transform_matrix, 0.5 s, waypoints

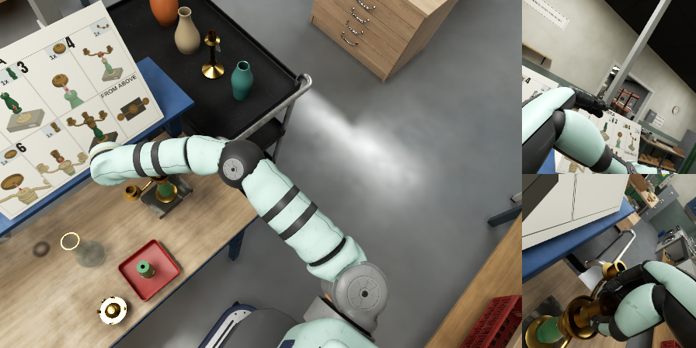R 574 -233 1082, 0 0 -100, -11 -99 0, 17, tips 13 25 104, 21 55 105, 4 54 105. L 433 231 1433, -3 -100 -6, -96 4 -27, 81, tips 13 10 103, 18 -89 104, 3 -89 105. Base. Camera 188 -22 1952, 17 -39 -91, -80 -59 11
right matrix: 0.994 -0.114 0.000 0.574 -0.114 -0.994 0.003 -0.233 -0.001 -0.003 -1.000 1.082; gripper: 0.017; thumb: 0.013 0.025 0.104; index: 0.021 0.055 0.105; middle: 0.004 0.054 0.105
left matrix: -0.272 -0.962 -0.026 0.433 -0.052 0.042 -0.998 0.231 0.961 -0.270 -0.061 1.433; gripper: 0.081; thumb: 0.013 0.010 0.103; index: 0.018 -0.089 0.104; middle: 0.003 -0.089 0.105
base: 0.000 0.000 0.000

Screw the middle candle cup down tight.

right matrix: 0.999 -0.034 0.003 0.574 -0.034 -0.999 0.003 -0.235 0.003 -0.003 -1.000 1.083; gripper: 0.016; thumb: 0.013 0.024 0.104; index: 0.021 0.056 0.105; middle: 0.004 0.055 0.105
left matrix: -0.272 -0.962 -0.026 0.432 -0.054 0.042 -0.998 0.229 0.961 -0.270 -0.063 1.434
